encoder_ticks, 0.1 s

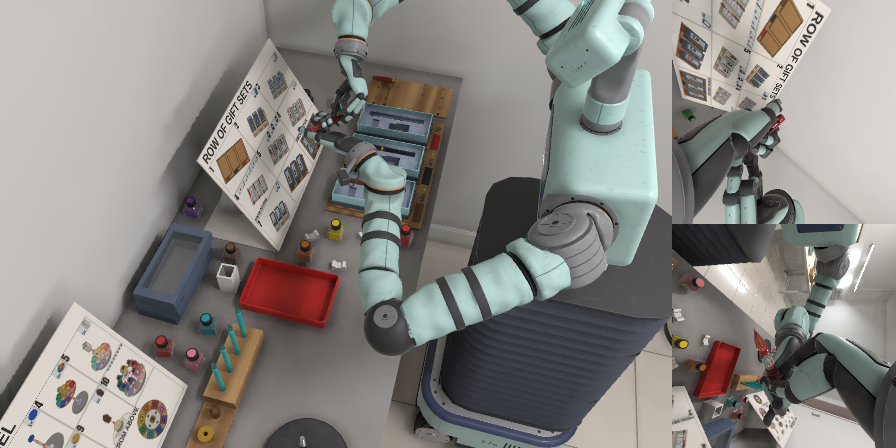R joints 133 49 -124 88 -1 58 18, 515 1 321, 43 51 -74, -76 65 0, 2, tips 13 30 104, 13 52 105, 5 38 52. L joints 65 48 -60 120 -17 -51 -73, 545 17 360, 49 -39 78, -65 43 63, 0, tips 45 -84 65, 19 -42 55, 4 -42 56. Torso joints 238. Base. Camera 274 865 1142, 16 -59 -79, -96 -27 0
3564,2607,632,3050,2035,2707,2252,2,13,30,104,13,52,105,5,38,52,2786,2597,1364,3410,1851,1465,1220,0,45,-84,65,19,-42,55,4,-42,56,238,0,0,2048

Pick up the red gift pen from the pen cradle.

3564,2607,631,3050,2035,2706,2253,0,15,38,102,14,43,102,5,38,52,2791,2596,1361,3407,1854,1464,1221,0,45,-84,65,20,-42,52,4,-43,52,237,0,0,2048
